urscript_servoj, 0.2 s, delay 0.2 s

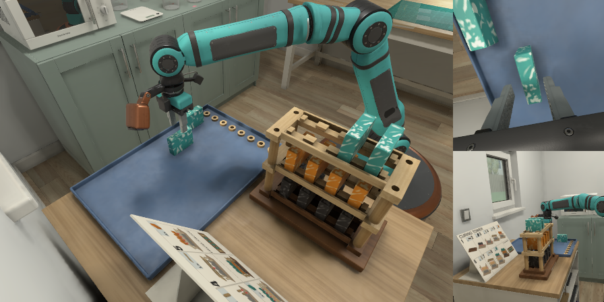R joints 31 27 70 0 83 -34, 794 -450 904, 0 -1 -100, -5 100 -1, 42. Camera 1153 128 1436, -50 -51 -70, -71 71 -1
servoj([0.5493, 0.4634, 1.2230, -0.0051, 1.4486, -0.5978])
rq_move(159)

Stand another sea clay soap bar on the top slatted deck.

servoj([0.5477, 0.4655, 1.2408, -0.0052, 1.4289, -0.5961])
